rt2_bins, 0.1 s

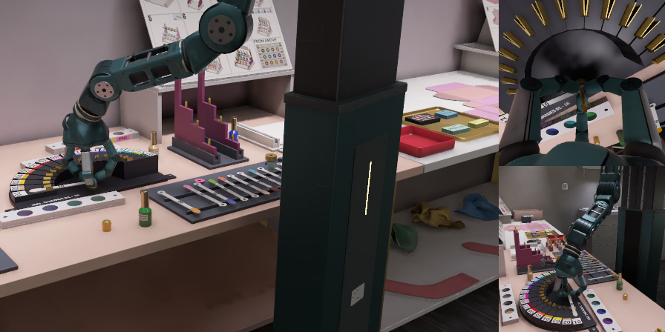R 402 140 19, -3 -9 -100, -97 -25 5, 11, tips 0 -14 136, 11 7 136, -12 7 136. Base. Camera -716 1043 564, 58 -75 -33, -78 -62 4

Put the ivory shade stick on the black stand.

0 128 128 128 128 128 128 228 128 127 128 129 129 128 127 129 128 128 128 128
